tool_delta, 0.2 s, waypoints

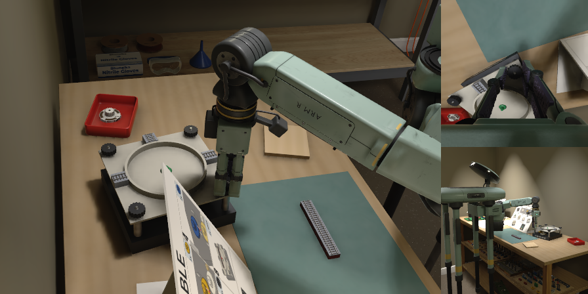R 58 599 649, 0 100 0, -6 0 -100, 30. Base. Camera 703, 5 63 78, 100 -7 0

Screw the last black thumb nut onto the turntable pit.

R500500500500500454509 B500500500
